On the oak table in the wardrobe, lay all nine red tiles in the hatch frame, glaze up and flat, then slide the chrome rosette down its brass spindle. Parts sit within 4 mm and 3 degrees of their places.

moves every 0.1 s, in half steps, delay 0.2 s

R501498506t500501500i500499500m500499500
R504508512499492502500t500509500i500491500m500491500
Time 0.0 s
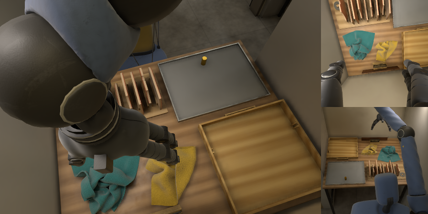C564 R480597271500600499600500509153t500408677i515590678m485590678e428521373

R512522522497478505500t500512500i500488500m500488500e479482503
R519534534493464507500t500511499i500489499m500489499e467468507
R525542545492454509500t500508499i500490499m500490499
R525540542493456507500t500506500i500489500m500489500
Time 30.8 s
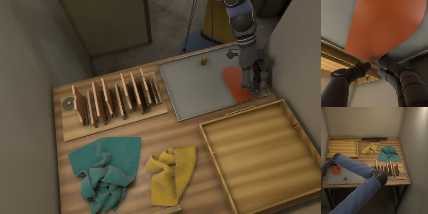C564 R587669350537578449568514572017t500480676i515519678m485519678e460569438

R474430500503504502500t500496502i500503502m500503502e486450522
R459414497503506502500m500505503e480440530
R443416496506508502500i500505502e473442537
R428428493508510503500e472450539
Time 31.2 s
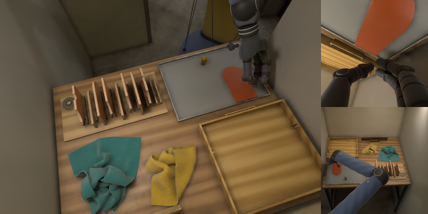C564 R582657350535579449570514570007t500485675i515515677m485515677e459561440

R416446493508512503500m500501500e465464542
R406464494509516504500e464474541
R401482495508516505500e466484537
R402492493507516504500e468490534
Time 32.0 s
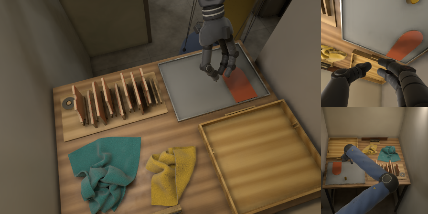C564 R542642348522585453582510556015t500480676i515518678m485518678e444546458

R399496494508516505500e480490527
R399496494508516505500e482494524
R400498492508518505500e481500521
R400498492506518506500e484498521
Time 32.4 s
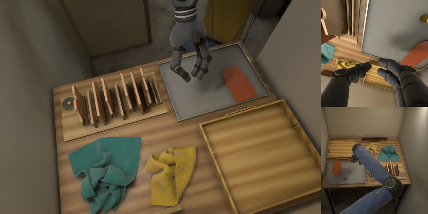C564 R519641346514589456588509546015t500480676i515518678m485518678e438545465

R401502495506516506500e486500517
R405508495506516506500e487504513
R420510495504514505500
R438512496504512505500
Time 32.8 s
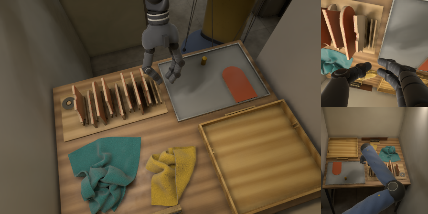C564 R496642345506591459593510536015t500480676i515518678m485518678e435544471

R459510497502508504500
R477504499501504503500
R490500501
hold
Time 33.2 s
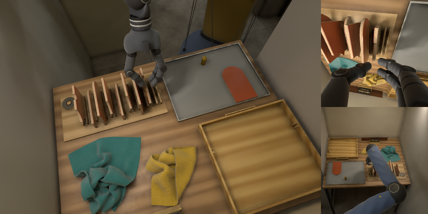C564 R483645344501592461595511529015t500480676i515518678m485518678e432545472

hold
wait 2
R502510504
R504524505502502501500
R502530504
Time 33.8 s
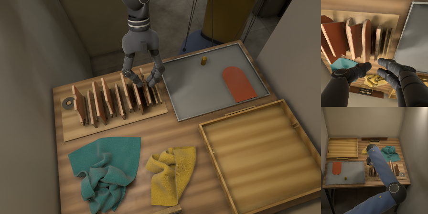C564 R482645344500592461595512529015t500480676i515518678m485518678e432545473

R503524502
R503522502e497514498
R503522502e498514496
R502520501499500502500e498516496
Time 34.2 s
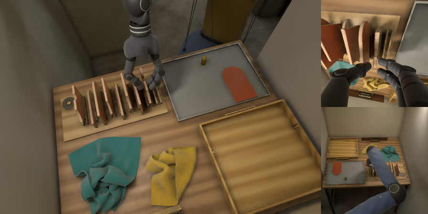C564 R482651344500592461595512528015t500480676i515518678m485518678e432549471

R502516501e497514498
hold
hold
R504498501
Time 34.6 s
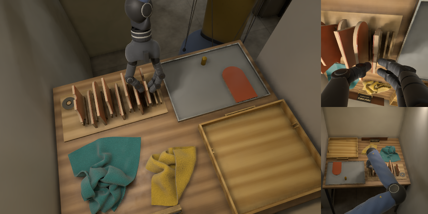C564 R482656344499592461595513528015t500480676i515518678m485518678e432550471

hold
Rt500504500i500496500m500495500
Ri500495500
R502496501t500505500m500495500
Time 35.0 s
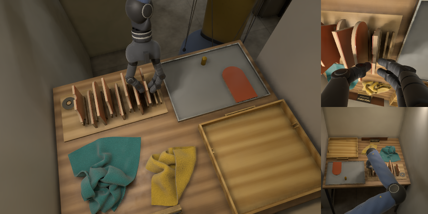C564 R482656344499592461595513528015t500480676i515518678m485518678e432551471

Rt500499500i500495500m500494500
Rt500499500i500499500m500494500
Rt500505499i500497499m500497499
Rt500515494i500492496m500493496
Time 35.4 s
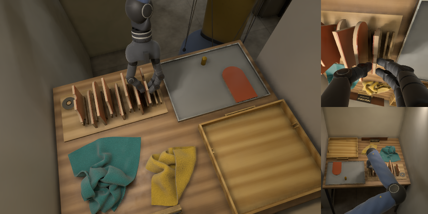C564 R482656345499592461595513528008t500484677i515514678m485513679e432551471

Rt500523489i500485493m500487493
Rt500523489i500483492m500484492
Ri500482492m500483492
hold
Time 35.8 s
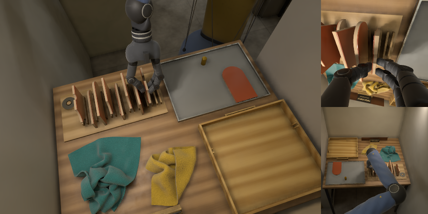C564 R482656345499592461595513528004t500486676i515513678m485511678e432551471

hold
R502494501
R502478501
R504460501
R509438504
R518430512499500502500
